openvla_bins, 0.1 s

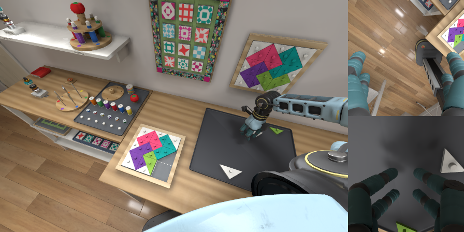R 376 92 705, 4 69 73, 90 -33 27, 21, tips 19 -19 131, 19 19 131, -19 18 131, -19 -18 131. L -515 -58 211, 0 62 79, 93 -28 22, 112, tips 19 66 131, 19 -66 131, -19 -66 131, -19 66 131. Base. Head -21 52. Camera 684, 0 -61 -79

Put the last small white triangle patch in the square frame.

142 125 131 127 128 127 50 128 128 128 128 128 128 128 128 128 128 128 128 128 128 128 128 128 128 255 128 128 128 128 128 128 128 128 128 128 128 128 128 128 128 128 128
